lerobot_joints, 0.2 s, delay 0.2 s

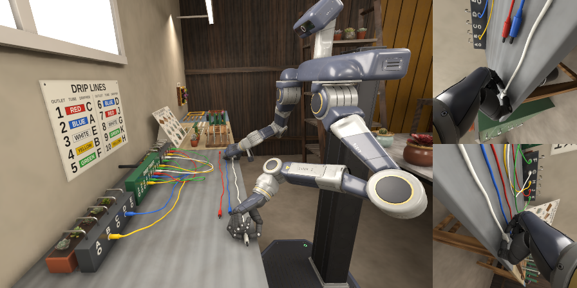R joints 89 38 -133 117 -27 -91 37, 367 -290 0, 1 -66 -76, 100 0 1, 9, tips 17 30 106, 18 65 107, 6 43 74, -10 40 66, -21 39 59. L joints 93 52 -134 118 -19 -81 43, 362 357 0, 0 66 -75, -100 -1 -1, 9, tips 17 -30 106, 18 -65 107, 7 -44 74, -10 -40 66, -22 -39 59. Torso joints 561. Base. Camera 424 846 458, 3 -95 -30, -100 -2 -4
{"right_j1.pos": 88.6, "right_j2.pos": 37.8, "right_j3.pos": -133.3, "right_j4.pos": 116.9, "right_j5.pos": -26.7, "right_j6.pos": -90.7, "right_j7.pos": 36.9, "right_grip.pos": 9, "right_thumb_x.pos": 16.6, "right_thumb_y.pos": 30.0, "right_thumb_z.pos": 105.8, "right_index_x.pos": 17.6, "right_index_y.pos": 64.8, "right_index_z.pos": 107.0, "right_middle_x.pos": 6.1, "right_middle_y.pos": 43.5, "right_middle_z.pos": 73.9, "right_ring_x.pos": -10.0, "right_ring_y.pos": 39.7, "right_ring_z.pos": 65.9, "right_little_x.pos": -21.4, "right_little_y.pos": 39.4, "right_little_z.pos": 59.2, "left_j1.pos": 93.2, "left_j2.pos": 52.3, "left_j3.pos": -133.9, "left_j4.pos": 118.0, "left_j5.pos": -18.5, "left_j6.pos": -81.5, "left_j7.pos": 42.8, "left_grip.pos": 9, "left_thumb_x.pos": 16.8, "left_thumb_y.pos": -30.0, "left_thumb_z.pos": 105.9, "left_index_x.pos": 17.6, "left_index_y.pos": -64.6, "left_index_z.pos": 107.2, "left_middle_x.pos": 6.6, "left_middle_y.pos": -43.6, "left_middle_z.pos": 74.0, "left_ring_x.pos": -10.1, "left_ring_y.pos": -40.3, "left_ring_z.pos": 66.2, "left_little_x.pos": -21.7, "left_little_y.pos": -38.9, "left_little_z.pos": 59.4, "t1.pos": 561.1, "forward.pos": 0.0, "left.pos": 0.0, "turn_left.pos": 0.0}

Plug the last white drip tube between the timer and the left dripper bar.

{"right_j1.pos": 88.6, "right_j2.pos": 37.8, "right_j3.pos": -133.5, "right_j4.pos": 116.6, "right_j5.pos": -26.4, "right_j6.pos": -90.6, "right_j7.pos": 36.9, "right_grip.pos": 0, "right_thumb_x.pos": 18.9, "right_thumb_y.pos": 41.4, "right_thumb_z.pos": 101.9, "right_index_x.pos": 19.9, "right_index_y.pos": 53.5, "right_index_z.pos": 103.1, "right_middle_x.pos": 6.2, "right_middle_y.pos": 43.5, "right_middle_z.pos": 69.6, "right_ring_x.pos": -9.9, "right_ring_y.pos": 40.2, "right_ring_z.pos": 61.7, "right_little_x.pos": -20.4, "right_little_y.pos": 39.4, "right_little_z.pos": 55.5, "left_j1.pos": 93.2, "left_j2.pos": 52.2, "left_j3.pos": -134.1, "left_j4.pos": 117.7, "left_j5.pos": -18.3, "left_j6.pos": -81.3, "left_j7.pos": 42.9, "left_grip.pos": 0, "left_thumb_x.pos": 18.9, "left_thumb_y.pos": -41.0, "left_thumb_z.pos": 101.5, "left_index_x.pos": 19.7, "left_index_y.pos": -53.1, "left_index_z.pos": 102.9, "left_middle_x.pos": 6.6, "left_middle_y.pos": -43.6, "left_middle_z.pos": 71.0, "left_ring_x.pos": -10.1, "left_ring_y.pos": -40.3, "left_ring_z.pos": 63.2, "left_little_x.pos": -20.6, "left_little_y.pos": -39.9, "left_little_z.pos": 55.9, "t1.pos": 560.1, "forward.pos": 0.0, "left.pos": 0.0, "turn_left.pos": 0.0}
